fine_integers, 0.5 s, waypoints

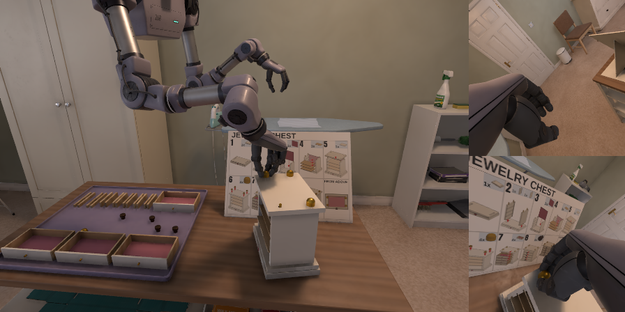R 512 -280 1028, -1 -1 -100, 55 84 -1, 11, tips 15 33 124, 22 59 125, 5 60 126, -11 40 62, -27 38 56. L 447 300 1191, 10 6 -99, -99 8 -10, 25, tips 15 -27 124, 22 -67 125, 5 -66 125, -13 -67 122, -32 -68 110. Base. Camera 645 -953 1329, -30 89 -35, 95 31 -2
51221,-27977,102812,-8922,-30036,124,1125,1526,3321,12377,2150,5897,12507,500,5996,12577,-1139,4023,6249,-2711,3764,5631,44704,29970,119119,-20550,22150,-378,2469,1537,-2693,12419,2224,-6683,12524,500,-6641,12516,-1252,-6663,12186,-3238,-6767,10968,0,0,0

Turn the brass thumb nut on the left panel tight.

51339,-27931,102891,-23433,-20905,69,0,1692,4793,11903,2053,5145,12254,500,4927,12101,-1145,4125,5685,-2715,3865,5242,44659,29956,119099,-20546,22138,-370,2563,1530,-2696,12419,2240,-6710,12582,500,-6625,12492,-1278,-6656,12189,-3236,-6782,10970,46,-7,-1
